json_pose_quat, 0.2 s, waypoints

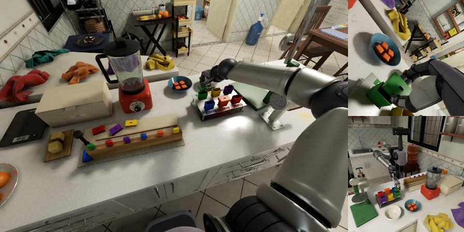R 604 -318 136, 13 -5 -99, 99 0 13, 27, tips 13 19 104, 20 59 105, 5 59 105, -9 35 47. Base. Head -16 50. Camera 124 -24 563, 61 -18 -77, -28 -96 0
{"arm": {"position": [0.604, -0.318, 0.136], "rotation": [0.066, 0.705, 0.706, 0.027], "gripper": 0.027, "thumb": [0.013, 0.019, 0.104], "index": [0.020, 0.059, 0.105], "middle": [0.005, 0.059, 0.105], "ring": [-0.009, 0.035, 0.047]}, "base": [0.000, 0.000, 0.000], "head": [-0.283, 0.880]}

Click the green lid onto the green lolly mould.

{"arm": {"position": [0.603, -0.318, 0.130], "gripper": 0.013, "thumb": [0.016, 0.047, 0.095], "index": [0.018, 0.044, 0.101], "middle": [0.005, 0.044, 0.100], "ring": [-0.009, 0.035, 0.048]}}
